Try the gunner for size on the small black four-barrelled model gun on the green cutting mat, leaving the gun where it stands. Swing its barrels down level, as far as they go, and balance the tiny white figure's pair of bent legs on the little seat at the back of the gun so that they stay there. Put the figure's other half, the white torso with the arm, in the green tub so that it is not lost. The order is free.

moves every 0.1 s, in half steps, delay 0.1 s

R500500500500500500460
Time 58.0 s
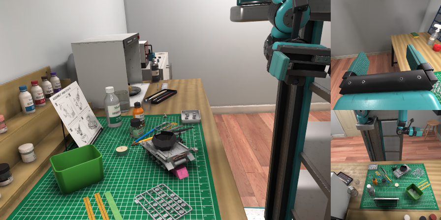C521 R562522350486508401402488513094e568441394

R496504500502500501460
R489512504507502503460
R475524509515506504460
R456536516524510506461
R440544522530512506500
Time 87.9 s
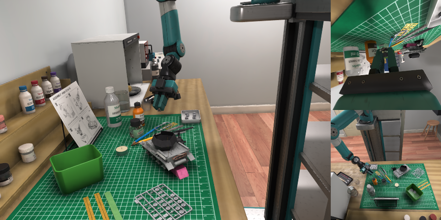C521 R487578469470572438589499455013e501469515

R453456412517506490500
R453464412517506492500
R450472409517506492500
R448484408517506492500
R448492408516506494500
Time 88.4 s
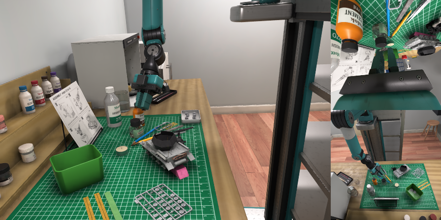C521 R474569445473584452587499451013e494452479

R449498406514506493500
R450500409514506493500
R449500406517508492500
R449500406517508492500
R449498406517508492500
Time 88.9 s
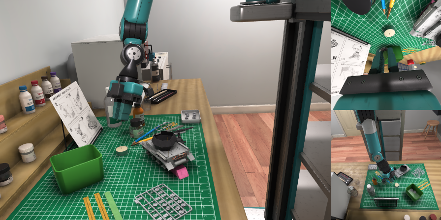C521 R460569419477591466584500445013e498452450

R450498409518508493500
R450498409518506494500
R449498411518506494500
R454498419518508494500
R459498424516508494500
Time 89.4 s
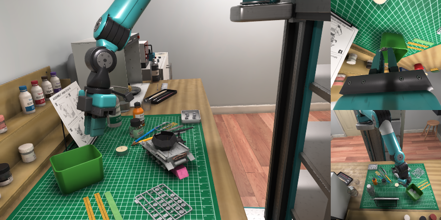C521 R447569396482597483580504440013e504466433

R470498444511506496500
R479496463507502499500
R487496479504500500500
hold
hold
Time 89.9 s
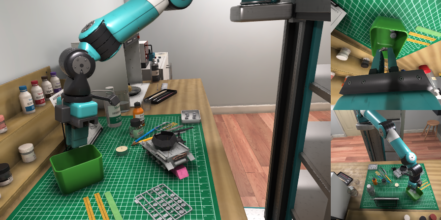C521 R442568387485598490579506439013e508483430

hold
R498502499
R498512499e499514502
R500528500e500528500
R499542502e500544500
R500552500e501558503
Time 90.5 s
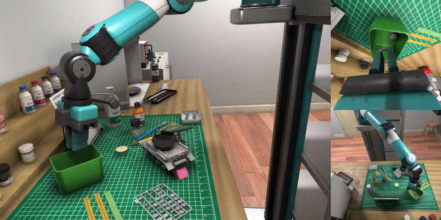C521 R442573387484598490579506439013e508488430

R500554500e502558501
R500546500e500548500
R500540500e500540500
R500536500e498534499
R500522500e496516498
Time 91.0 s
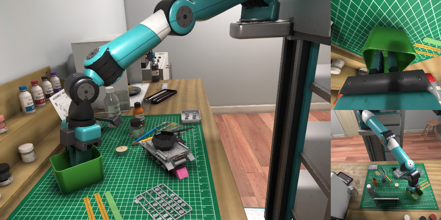C521 R442586387484598490579506439013e508501430

Re496502498
hold
hold
hold
hold
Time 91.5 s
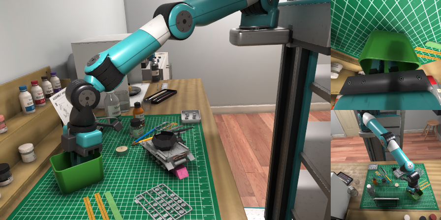C521 R442587387484598490579506439013e507501430

R500500500500500500509
hold
hold
hold
R500496500
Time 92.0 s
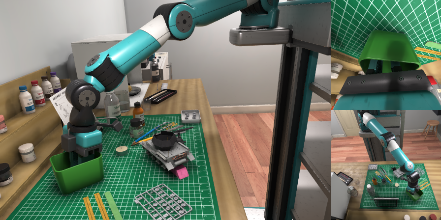C521 R442587387484598490579506439022e507501430

R500488500
R500470500
R500452500
R502432501
R506418502
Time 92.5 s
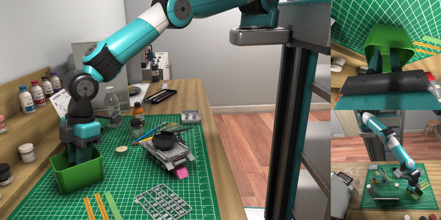C521 R442578387484598490579506439022e506489429

R508412506
R512424507
R513442510
R510462507
R507478505500500500538
